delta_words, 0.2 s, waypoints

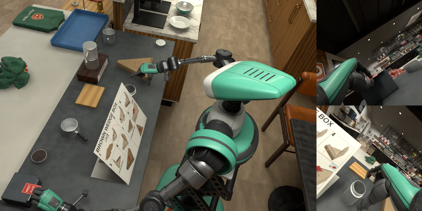R 0 1020 1014, -37 93 3, -92 -37 8, 70, tips 15 -11 123, 15 104 124, 7 43 74, -10 41 66, -21 39 60. L -415 1140 409, -81 47 36, 43 88 -19, 0, tips 15 -38 124, 16 -56 126, 6 -44 72, -10 -40 64, -21 -39 58. Base. Camera 2096, 8 77 63, 99 -10 0

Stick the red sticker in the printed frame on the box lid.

R left 1 near 1 tipaway 0 open 1t500500500i500501500m499500500r500500500l500500500 L down 2 ccw 1 tipright 1t500494498i501509497m500500497r500500497l500500499 B500499500
